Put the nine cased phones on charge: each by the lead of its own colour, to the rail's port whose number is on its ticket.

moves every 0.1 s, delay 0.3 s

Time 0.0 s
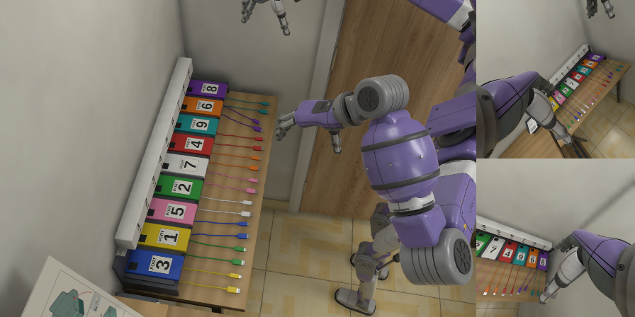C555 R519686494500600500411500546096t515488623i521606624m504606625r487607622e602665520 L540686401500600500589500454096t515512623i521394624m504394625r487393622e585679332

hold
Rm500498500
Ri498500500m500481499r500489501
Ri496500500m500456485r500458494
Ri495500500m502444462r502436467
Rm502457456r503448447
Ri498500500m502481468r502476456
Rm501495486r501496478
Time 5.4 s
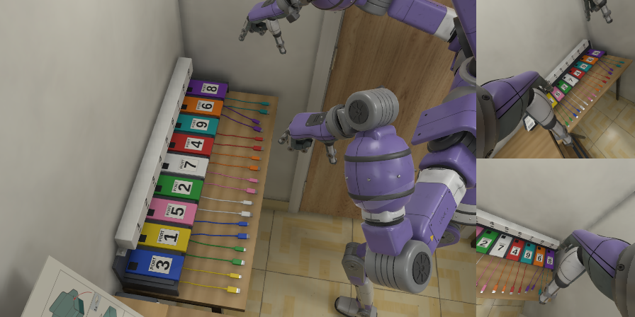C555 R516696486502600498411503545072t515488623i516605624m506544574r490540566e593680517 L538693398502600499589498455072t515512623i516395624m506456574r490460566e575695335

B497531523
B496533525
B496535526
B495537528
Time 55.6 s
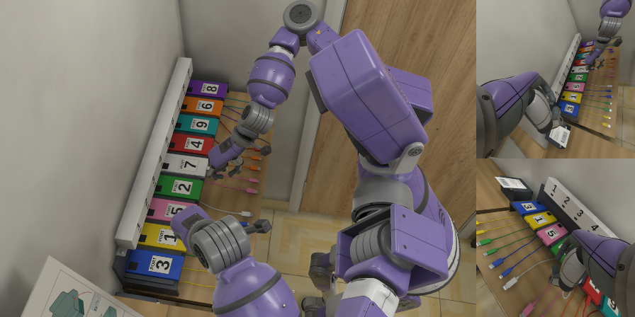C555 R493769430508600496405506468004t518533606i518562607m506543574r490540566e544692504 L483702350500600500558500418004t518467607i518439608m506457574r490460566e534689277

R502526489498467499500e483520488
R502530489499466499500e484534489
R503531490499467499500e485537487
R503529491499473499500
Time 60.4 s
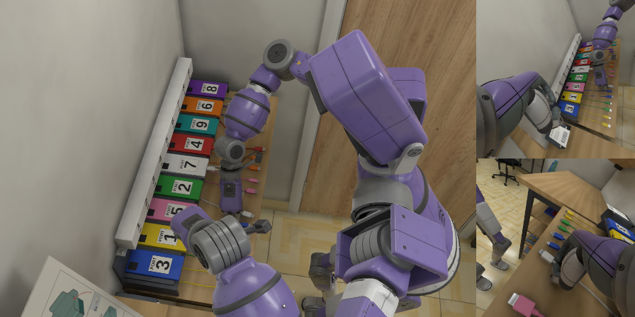C555 R502803420514599503486505401000t518538606i519555607m506543574r490540566e533716494 L483702350500600500558500418004t518467607i518439608m506457574r490460566e534689277

Rt500505497i501495497m500500497r500500497
R500502501t500506496i501492497
Ri501493497m500500497r500500497
Rt501504498i501496499m500500497r500500497
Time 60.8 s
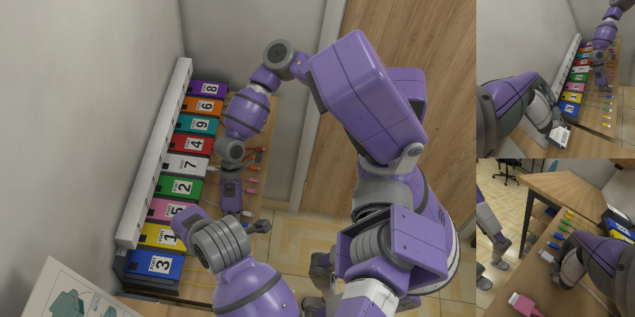C555 R502803420514599503486505401000t518539606i519554607m506543574r490540565e533716494 L483702350500600500558500418004t518467607i518439608m506457574r490460566e534689277

Rt500503499i500497499m500500497
Rm500500497r500501498
R501502501m500501498
hold
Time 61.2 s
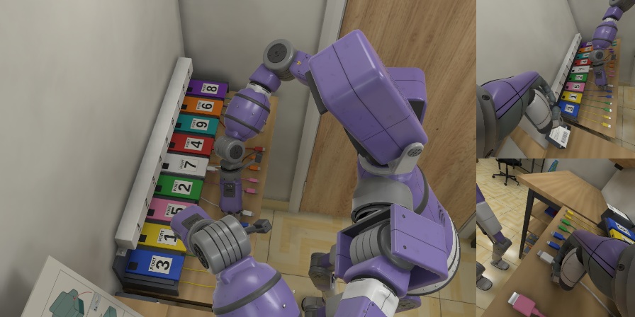C555 R502803420514599503486505401000t518538606i519553607m506543570r490540562e533716494 L483702350500600500558500418004t518467607i518439608m506457574r490460566e534689277

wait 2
R500500500m500500501
R501500501r500500501
R501496501m500499502
R500491501
R499484502500503500500t501504498m500499500
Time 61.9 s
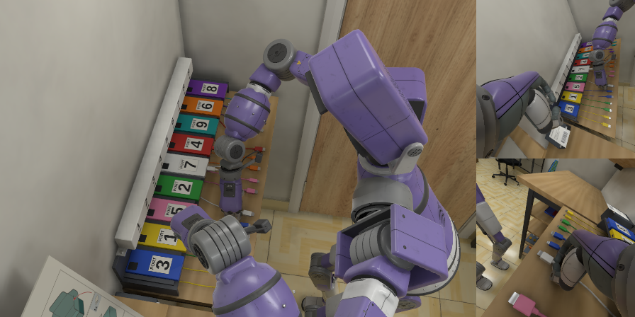C555 R502803420514599503486505401000t517538606i519553607m506544567r490541560e533716494 L483702350500600500558500418004t518467607i518439608m506457574r490460566e534689277

R498477504500507500500m500500499r500500499
R497471510500514500500
R496469516500520500500m500501499e517473517
R494466520499526500500e522469519
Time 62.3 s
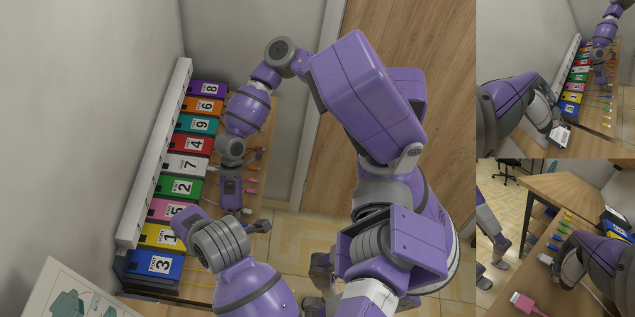C555 R503799421514599503485505401000t517538606i519553608m506543569r490541561e534714495 L483702350500600500558500418004t518467607i518439608m506457574r490460566e534689277

R493463522499529500500e527471520
R494463523500531499500e532483521
R493463524500532499500m500500501r500500501
R493467524500532500500
